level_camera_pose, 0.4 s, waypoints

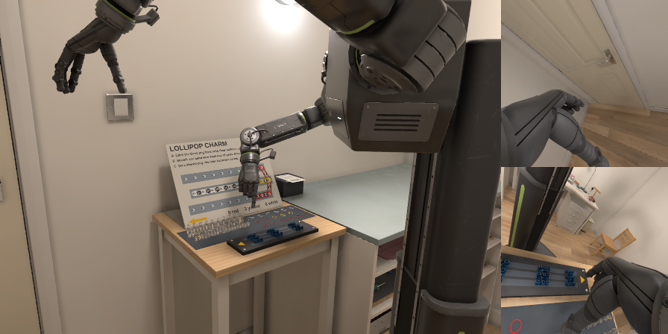R 13 352 1036, 0 100 0, -2 0 -100, 56, tips 13 -8 104, 13 84 106, 5 36 63, -8 34 56, -18 33 50. L -281 5 636, 0 100 0, 100 0 -8, 81, tips 13 10 103, 18 -89 104, 3 -89 105, -11 -90 102, -24 -88 86. Base. Camera 466, 0 23 97, 100 -1 0
R503588509500600500498500400056t500500500i500500500m500500500r500500500l500500500 L430501409500600500600500492081t500500500i500500500m500500500r500500500l500500500 B500500500

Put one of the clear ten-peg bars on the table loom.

R495591510501600500473500404029t500519487i500481486m500500501
